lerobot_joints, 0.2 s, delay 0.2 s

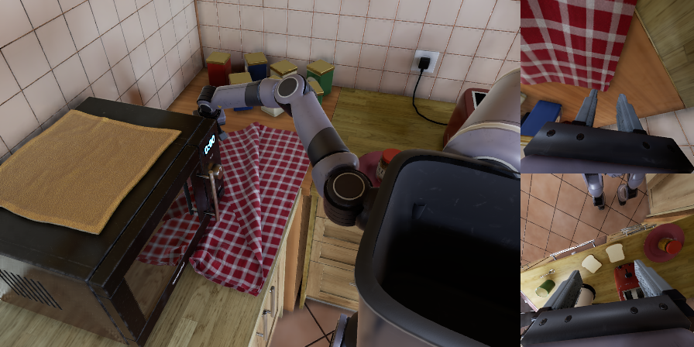R joints 154 19 -121 83 -32 98 -130, 374 -124 402, 0 0 -100, 0 100 0, 94. L joints 106 38 115 59 -98 -50 -54, 357 791 75, 31 34 -89, -72 70 1, 36. Torso joints 421. Camera -461 181 844, 64 33 -69, 44 -90 -2
{"right_j1.pos": 154.1, "right_j2.pos": 19.5, "right_j3.pos": -121.0, "right_j4.pos": 82.9, "right_j5.pos": -32.3, "right_j6.pos": 97.9, "right_j7.pos": -129.9, "right_grip.pos": 100, "left_j1.pos": 106.3, "left_j2.pos": 38.2, "left_j3.pos": 114.7, "left_j4.pos": 58.5, "left_j5.pos": -98.2, "left_j6.pos": -49.8, "left_j7.pos": -54.1, "left_grip.pos": 38, "t1.pos": 421.0}

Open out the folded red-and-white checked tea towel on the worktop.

{"right_j1.pos": 154.1, "right_j2.pos": 19.5, "right_j3.pos": -121.0, "right_j4.pos": 82.8, "right_j5.pos": -32.2, "right_j6.pos": 98.0, "right_j7.pos": -129.9, "right_grip.pos": 100, "left_j1.pos": 112.9, "left_j2.pos": 22.4, "left_j3.pos": 109.4, "left_j4.pos": 82.6, "left_j5.pos": -102.8, "left_j6.pos": -53.4, "left_j7.pos": -47.3, "left_grip.pos": 38, "t1.pos": 420.1}
